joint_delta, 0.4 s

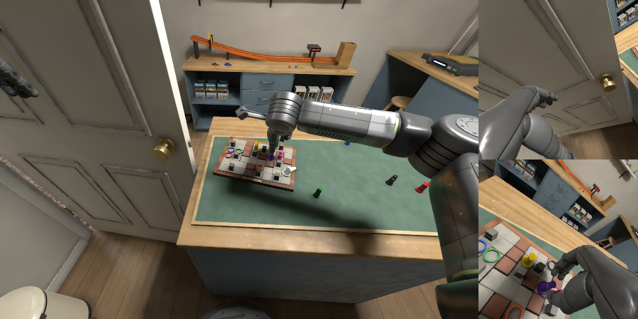R joints 99 40 -92 102 54 -88 85, 565 -193 937, 1 -4 -100, 92 -39 3, 24, tips 15 27 124, 24 65 125, 7 66 126, -10 41 59, -22 41 53. L joints 119 65 -65 107 -92 104 -140, 427 324 1190, 0 0 -100, -100 0 0, 96, tips 15 12 123, 21 -106 124, 4 -106 125, -13 -107 122, -28 -104 102. Torso joints 240. Base. Camera 122 -11 1331, 71 -10 -70, -13 -99 1

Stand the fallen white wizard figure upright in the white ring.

R515499512498512485485501t500500500i500501500m500501499r500500505l500499505 B500500500
